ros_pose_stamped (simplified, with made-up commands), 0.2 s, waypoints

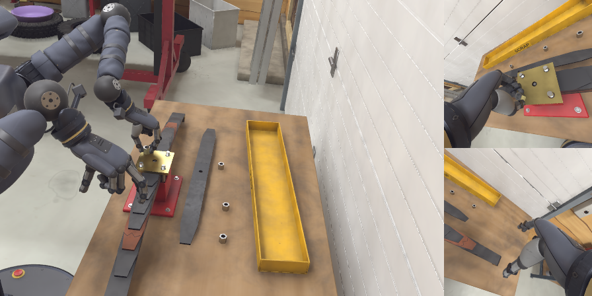R 491 -289 320, 0 0 -100, 100 0 0, 96, tips 15 -12 123, 23 106 124, 6 106 125, -10 40 66, -21 39 60. L 451 146 145, -1 -1 -100, -91 -41 1, 11, tips 15 -35 124, 24 -62 125, 5 -59 125, -10 -43 56, -22 -42 51. Base. Camera 731 -984 892, -4 85 -53, 99 10 8
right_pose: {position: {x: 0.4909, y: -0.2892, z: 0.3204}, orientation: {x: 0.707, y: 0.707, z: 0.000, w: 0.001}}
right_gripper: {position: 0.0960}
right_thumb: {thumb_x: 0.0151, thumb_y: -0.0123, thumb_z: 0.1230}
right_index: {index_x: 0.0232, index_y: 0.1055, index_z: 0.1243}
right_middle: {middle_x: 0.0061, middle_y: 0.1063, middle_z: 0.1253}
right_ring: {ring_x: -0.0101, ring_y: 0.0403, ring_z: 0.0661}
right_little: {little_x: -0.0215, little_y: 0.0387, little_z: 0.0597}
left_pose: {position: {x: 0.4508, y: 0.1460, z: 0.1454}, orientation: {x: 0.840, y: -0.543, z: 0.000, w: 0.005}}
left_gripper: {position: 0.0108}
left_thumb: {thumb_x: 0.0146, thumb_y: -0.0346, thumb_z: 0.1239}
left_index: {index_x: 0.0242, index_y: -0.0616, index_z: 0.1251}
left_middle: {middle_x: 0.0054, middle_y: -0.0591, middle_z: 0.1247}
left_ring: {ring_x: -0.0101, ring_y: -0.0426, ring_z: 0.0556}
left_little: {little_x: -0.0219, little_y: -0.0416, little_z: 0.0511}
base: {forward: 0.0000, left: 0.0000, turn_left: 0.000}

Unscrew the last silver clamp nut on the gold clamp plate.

right_pose: {position: {x: 0.4916, y: -0.2894, z: 0.3199}, orientation: {x: 0.707, y: 0.707, z: 0.000, w: 0.000}}
right_thumb: {thumb_x: 0.0149, thumb_y: -0.0120, thumb_z: 0.1231}
right_index: {index_x: 0.0231, index_y: 0.1056, index_z: 0.1242}
right_middle: {middle_x: 0.0062, middle_y: 0.1063, middle_z: 0.1253}
right_ring: {ring_x: -0.0101, ring_y: 0.0404, ring_z: 0.0665}
right_little: {little_x: -0.0209, little_y: 0.0386, little_z: 0.0602}
left_pose: {position: {x: 0.4525, y: 0.1444, z: 0.1453}, orientation: {x: 0.946, y: -0.324, z: 0.000, w: 0.001}}
left_gripper: {position: 0.0000}
left_thumb: {thumb_x: 0.0189, thumb_y: -0.0542, thumb_z: 0.1169}
left_index: {index_x: 0.0218, index_y: -0.0521, index_z: 0.1219}
left_middle: {middle_x: 0.0054, middle_y: -0.0518, middle_z: 0.1216}
left_ring: {ring_x: -0.0105, ring_y: -0.0421, ring_z: 0.0561}
left_little: {little_x: -0.0214, little_y: -0.0415, little_z: 0.0511}
base: {forward: 0.0001, left: 0.0000, turn_left: 0.000}
